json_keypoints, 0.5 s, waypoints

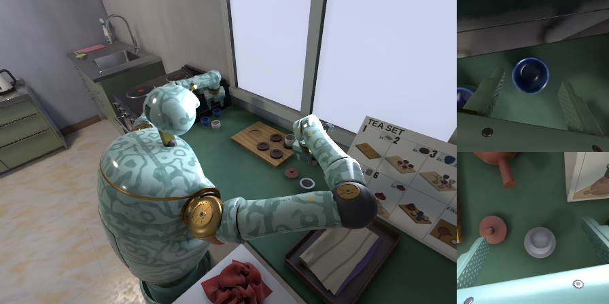R 583 -209 907, 35 6 -94, 17 -99 0, 110. L 633 519 861, 12 31 -94, 94 -34 1, 65. Base. Camera 13 -567 1519, 40 66 -64, 80 -59 -12
{"right": {"points": [541.6, -216.3, 1019.1, 572.3, -144.8, 907.0, 594.4, -272.8, 906.7]}, "left": {"points": [617.6, 482.7, 974.3, 672.5, 505.0, 861.7, 592.8, 533.9, 860.5]}, "base": [0.0, 0.0, 0.000]}

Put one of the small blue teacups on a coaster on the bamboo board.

{"right": {"points": [541.7, -216.2, 1019.0, 572.5, -144.9, 906.8, 594.4, -272.9, 906.6]}, "left": {"points": [620.0, 491.9, 931.7, 674.9, 514.3, 819.1, 595.3, 543.3, 817.9]}}
